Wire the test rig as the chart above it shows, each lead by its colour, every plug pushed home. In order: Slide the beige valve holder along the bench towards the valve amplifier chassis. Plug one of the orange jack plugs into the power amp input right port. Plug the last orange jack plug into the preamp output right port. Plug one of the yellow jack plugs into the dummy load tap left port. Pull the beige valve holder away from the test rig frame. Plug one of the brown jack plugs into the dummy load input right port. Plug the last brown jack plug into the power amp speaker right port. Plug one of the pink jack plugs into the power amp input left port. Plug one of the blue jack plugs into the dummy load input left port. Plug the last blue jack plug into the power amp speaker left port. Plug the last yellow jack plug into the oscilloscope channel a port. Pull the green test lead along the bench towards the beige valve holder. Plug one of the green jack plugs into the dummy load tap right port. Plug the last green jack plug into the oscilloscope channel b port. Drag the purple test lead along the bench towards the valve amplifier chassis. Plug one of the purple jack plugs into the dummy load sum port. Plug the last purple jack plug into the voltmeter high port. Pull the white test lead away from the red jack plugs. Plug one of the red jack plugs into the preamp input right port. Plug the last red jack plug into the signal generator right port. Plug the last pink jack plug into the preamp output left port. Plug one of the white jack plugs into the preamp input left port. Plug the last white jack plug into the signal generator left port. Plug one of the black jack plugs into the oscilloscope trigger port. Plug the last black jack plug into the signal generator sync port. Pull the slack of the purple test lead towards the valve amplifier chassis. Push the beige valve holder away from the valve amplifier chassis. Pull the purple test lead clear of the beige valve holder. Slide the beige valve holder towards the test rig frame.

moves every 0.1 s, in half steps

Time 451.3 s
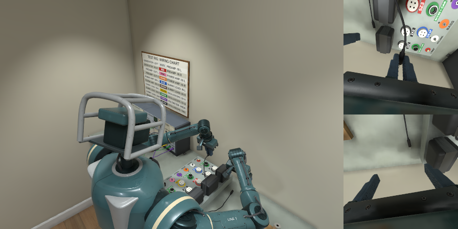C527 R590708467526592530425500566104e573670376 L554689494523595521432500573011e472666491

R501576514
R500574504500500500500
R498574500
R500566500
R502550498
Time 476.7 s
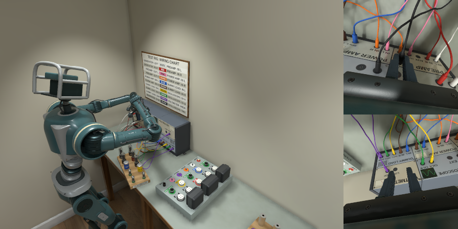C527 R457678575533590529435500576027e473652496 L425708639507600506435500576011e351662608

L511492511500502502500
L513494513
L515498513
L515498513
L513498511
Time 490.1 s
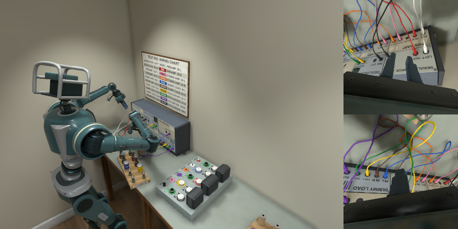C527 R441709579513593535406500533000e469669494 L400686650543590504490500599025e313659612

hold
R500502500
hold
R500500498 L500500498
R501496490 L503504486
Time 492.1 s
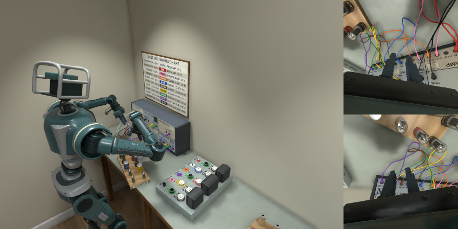C527 R448699547511596524409500541022e479665471 L405698605537593500499500600025e311665610

R500500500500502500503
R502506504498506500500
R503512510496512502500
R503520514496522502500
R506526518494530503503
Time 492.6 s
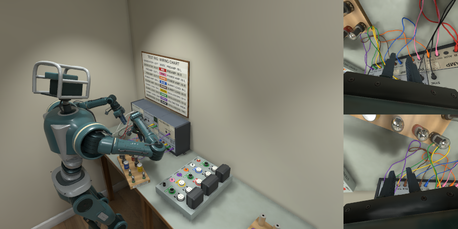C527 R448702549512597520415500552028e478667474 L405698605537593500499500600025e311665610

R506530520494534505500
R506530522494536505500
R506530520494536505500
R504532520494534505503e488510525
R504532522495534507500
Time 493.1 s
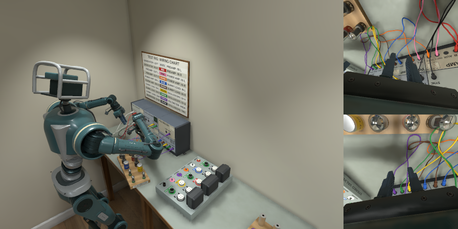C527 R450711555512599510437500578031e474671481 L405698605537593500499500600025e311665610

R506528522497536506500
R504530520497536506500
R504530522497534506503
R504530522497534506500
R504530522499534506500
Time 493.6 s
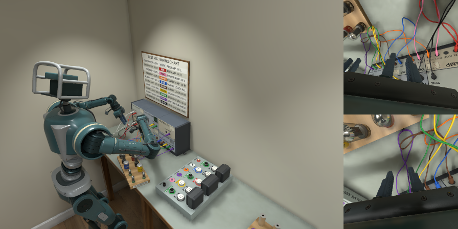C527 R451719561508600502467500594034e470675487 L405698605537593500499500600025e311665610

R504532518499530506500
R501534514498524504500
R501538510500514502500
R500542504
R500544500
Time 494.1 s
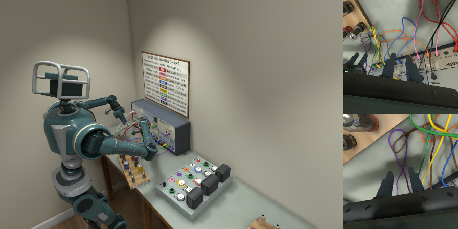C527 R452730563505600501481500598034e466680490 L405698605537593500499500600025e311665610

R500542500500500500500
R500542500
R500544500
R498542500e494508499
R500540500
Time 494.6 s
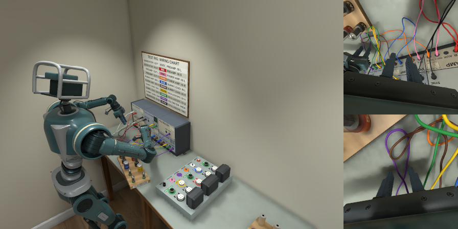C527 R451741563505600501481500598034e463684489 L405698605537593500499500600025e311665610

R500530500
R500520500
R500510500
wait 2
R500502498
hold
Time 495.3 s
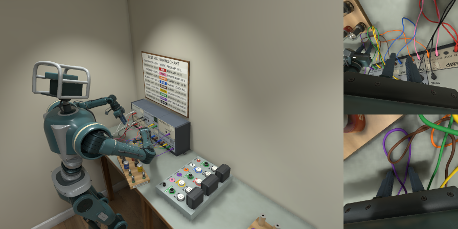C527 R451745563505600501481500598034e462685489 L405698605537593500499500600025e311665610

R500504500
R500504500500500500465
hold
hold
hold
hold
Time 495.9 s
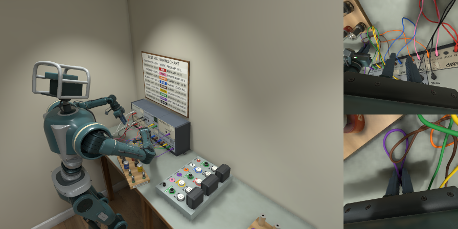C527 R451745564505600501481499598004e462685489 L405698605537593500499500600025e311665610

hold
hold
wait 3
R508504495
R515502491500498498500
R527502485500494496500
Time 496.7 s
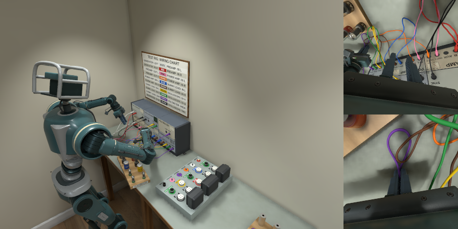C527 R453745562506600502480500598003e463685488 L405698605537593500499500600025e311665610

R533500483500492496500
R538498480499490494500
R538498480501488494500
R535496483502482496500
R529496483502476496500
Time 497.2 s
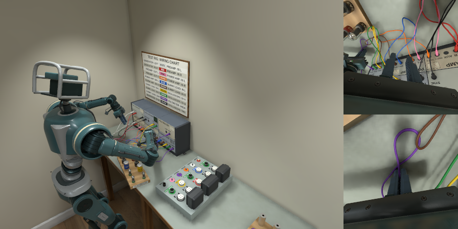C527 R463745558510599503467500594003e467683482 L405698605537593500499500600025e311665610

R525498486502470496500
R523498486502466498500
R519498488502464498500
R519498488502464498500
R519498486502466498500e516484478
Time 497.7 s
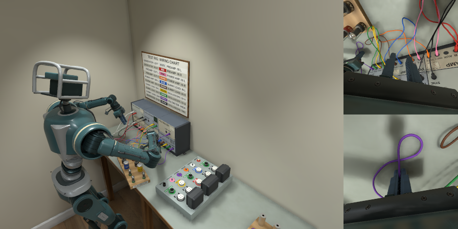C527 R469744554511599509438500579003e471681475 L405698605537593500499500600025e311665610

R521498486502466498500
R521498488502464498500
R519498488502464498500
R517498486502466498500
R519500486502466500500
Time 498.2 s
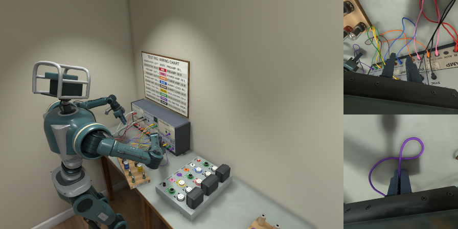C527 R474744550509599514416500554003e475677469 L405698605537593500499500600025e311665610

R519500488502464500500
R517500488502464500500
R517500488502464498500
R515500491502466500500
R515502489500466500500
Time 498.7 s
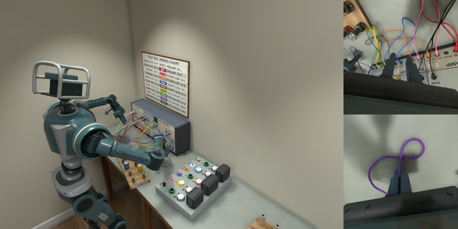C527 R479744547504598518403500523003e476675464 L405698605537593500499500600025e311665610

R515502491502464500500
R515502489502464500500
R515502489502464500500
R513502489500464500500
R515502489500464500500
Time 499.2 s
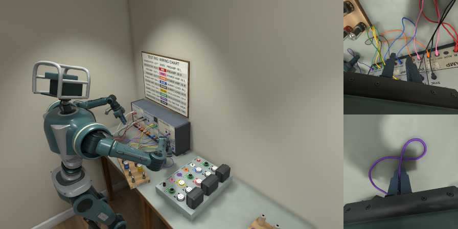C527 R483744544498598519401500488003e477673461 L405698605537593500499500600025e311665610

R515502491502464500500e506488495
R515502491502466500500
R513502489500466500500
R513502489500464500500
R515500489502466500500
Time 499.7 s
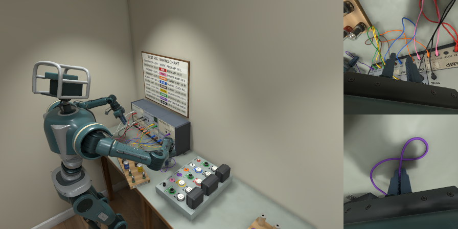C527 R487745541491598518410500456003e478671460 L405698605537593500499500600025e311665610

R513502489502470502500
R509502491500476502500
R505502493500484500500
R502500498500492500500
hold
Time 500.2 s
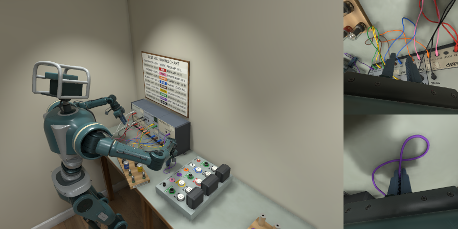C527 R488745540487598517419500442003e479671460 L405698605537593500499500600025e311665610

hold
hold
hold
R500502500
hold
hold
hold
R500502498500500500521
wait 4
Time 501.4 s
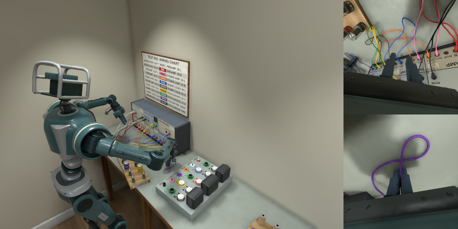C527 R488745539487598517419500442010e478671460 L405698605537593500499500600025e311665610

hold
hold
hold
R500494502
R500486502
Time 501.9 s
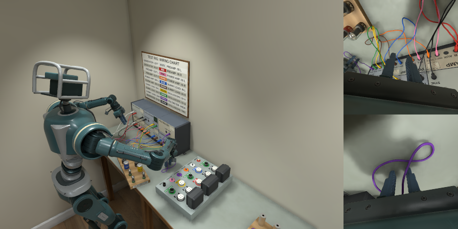C527 R488745540487598517419500442024e479671459 L405698605537593500499500600025e311665610

R500476500
R500462500
R500452500
R500446498
R501442490502500502507
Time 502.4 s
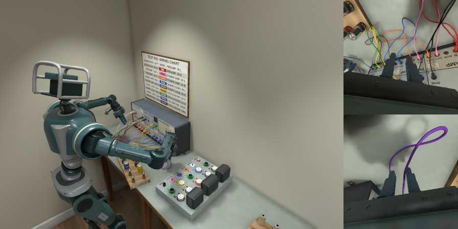C527 R488732539487598517419500442024e480667457 L405698605537593500499500600025e311665610

R502438478504500504500
R503434464507500505512e507466449
R502430456509500505500
R502432452509500507508
R502434452509500507500
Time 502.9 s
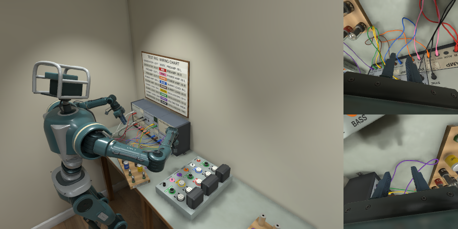C527 R489714528483595524419500442047e481659443 L405698605537593500499500600025e311665610

R502446460509500505503
R501462472507500505500
R501478486
hold
R500500498
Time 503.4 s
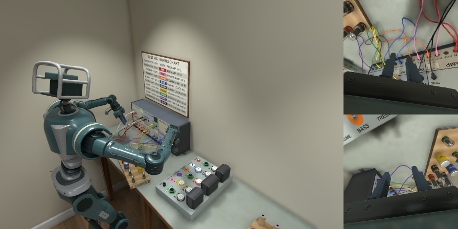C527 R489706522480594528419500442050e480655434 L405698605537593500499500600025e311665610

hold
L500500500
B495499503
B484496510
B472493518
B468492521
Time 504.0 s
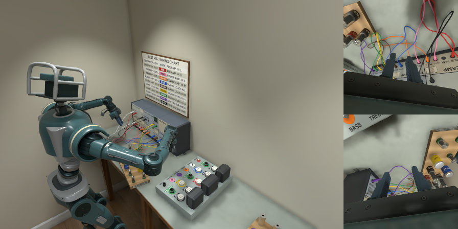C527 R484707520479594527421500439050e478655432 L396698599537593501495500600025e304665603

B475494516
B487497508
B487497508
R502502504 B477495514
B469494519
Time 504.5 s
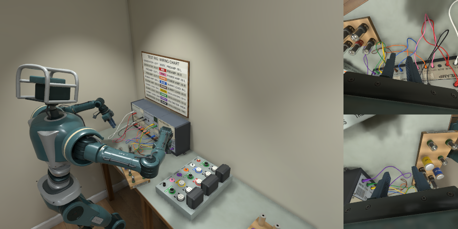C527 R476707516477594526424500435050e475655428 L384699591537593503490501600025e292665590

B472495518
B485497510
B489498507
B481497512
B470496519
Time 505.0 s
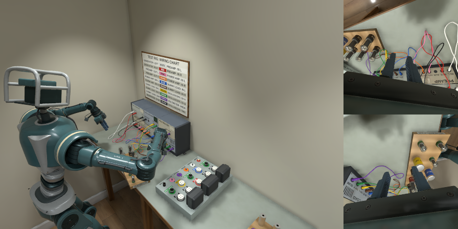C527 R468707513476594524428499431050e471655425 L372699583537593505485501599025e280665576

B469496519
B479497513
hold
hold
hold
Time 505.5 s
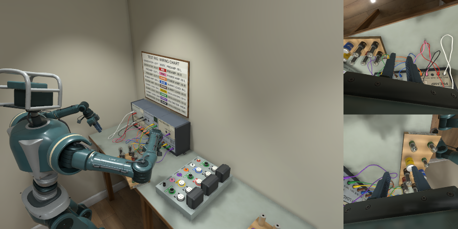C527 R462707510476594524430500429050e468655422 L365698577537593506482500598025e271665566

hold
hold
hold
R497506492500502500503 L510502497500496498500
R492512483500506500507 L522502494502490496507
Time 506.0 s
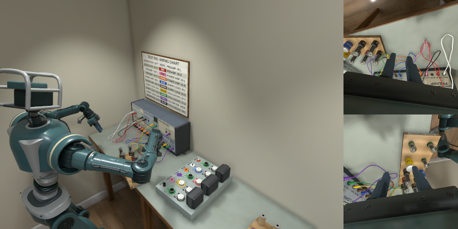C527 R462707509476594524429500430056e468655421 L366698577538592507480500598025e272665566

R487520469500510502500 L537502491501482494500
R482528459502514502505 L549502487501474492507
R477532452502516500500 L557504485503472492500
R475534450502516502506 L559504485505470489506
R477534450502518502500 L561504484505470489500
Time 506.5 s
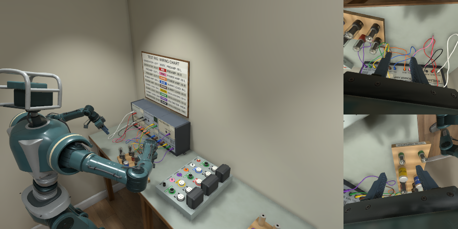C527 R456716497479593529419500441068e465654408 L381699573542589520456500590043e283671568

R477534450502518502505 L561506484505470491505
R479532452500516502500 L557504487505470491500
R480530454500514502500 L551504487505472491500
R485522465502510500500 L539502490505480493500
R490514479502506500500 L526502494504488496500
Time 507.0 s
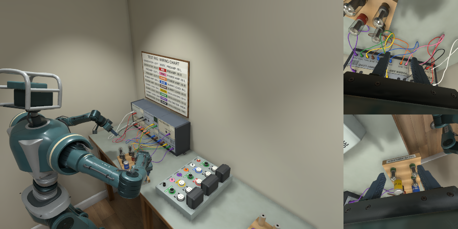C527 R451723485482593533412500452073e461649396 L394700570542584534436500577048e300676567

R495508490500504500500 L512502497502494498500
R498502498498502500503 L504500498500498500503
L500500500500500500500
hold
L498500500
hold
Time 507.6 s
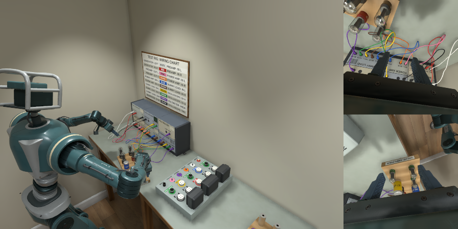C527 R451724485482593533412500453076e461649396 L395700569541584535435500576051e302677566

hold
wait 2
R500510500
R498522502
R497540506
R497552508
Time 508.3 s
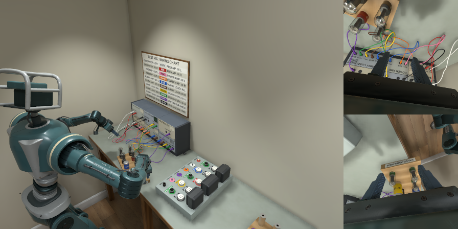C527 R450729486482593533412500453076e461651397 L395700569541584535435500576051e302677566

R495558509502500500500
R495554509
R495546507
R497536508
R495524511500498500500
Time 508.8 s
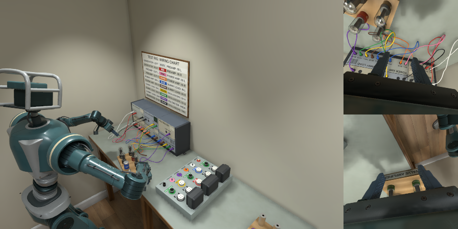C527 R449742488482593533412500453076e462658402 L395700569541584535435500576051e302677566

R495512513500496500500
R494504517500494500500
R494500519500490500500
R492500523500488500500
R492500523500488500500e506506524
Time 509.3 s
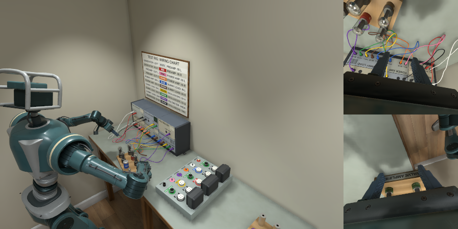C527 R448744492480593532415500447076e463661407 L395700569541584535435500576051e302677566

R492498523500488500500
R492498525502488500500
R492500525502490500500
R492500525500494500500
R492500527500496500500
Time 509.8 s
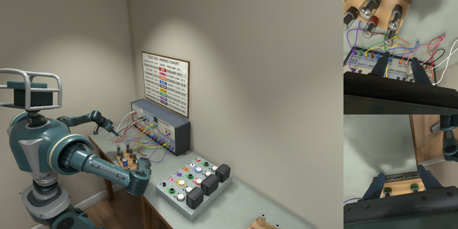C527 R446744498478593530420500440076e464664413 L395700569541584535435500576051e302677566

R492500527500496500500
R492498527
R493498529502496500500
R492500527
R492500527500496500500
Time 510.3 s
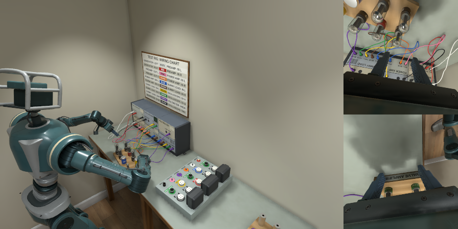C527 R444744506477593530422500437076e464667419 L395700569541584535435500576051e302677566

R492500527
R490500527500496502500
R492500525
R494500525
R496500518502498500500
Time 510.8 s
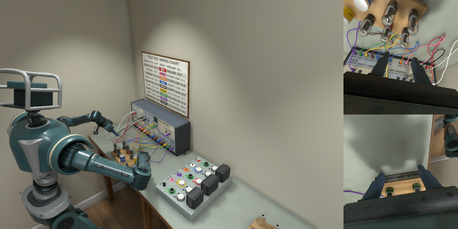C527 R442744512476593528423500436076e464669426 L395700569541584535435500576051e302677566

R495500513
R499500506500498500500
hold
hold
hold
R502496496
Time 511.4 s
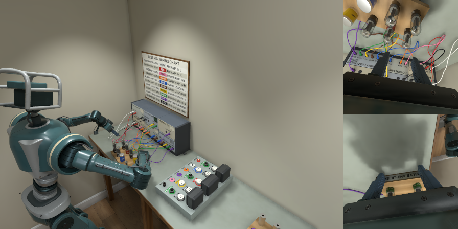C527 R442744514475593528424500435076e464670427 L395700569541584535435500576051e302677566

R507488489500500500497
R516476482
R522464482500500500487
R525450490
R526434500500500500484
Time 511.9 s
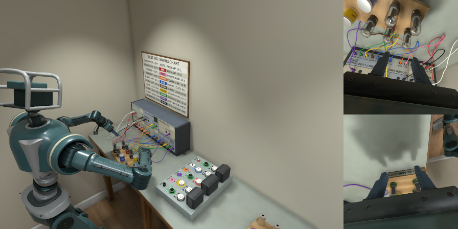C527 R446736511476593529424500435061e465665422 L395700569541584535435500576051e302677566

R525426508
R523424514500502500487
R520438516498508498500
R516454519496516498497e507480515
R510474523494524497500
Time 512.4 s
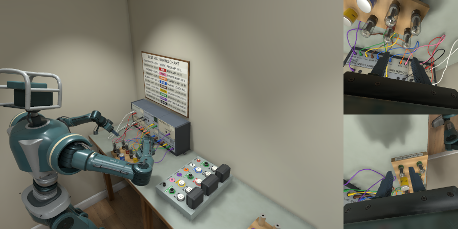C527 R452718514478593529420500440037e467659423 L395700569541584535435500576051e302677566

R506490526493532495500
R502500524491534495500
R500502522492534497496
R502500524492536497500
R502500524492536497500
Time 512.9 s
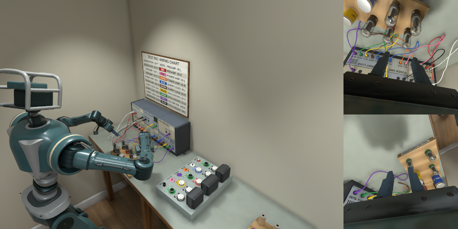C527 R453717521491596526405500468033e467660432 L395700569541584535435500576051e302677566

R502500524492536497500
R500502524490536499497
R500500522490536499500
R500500522490534499500
R500500522490534501500
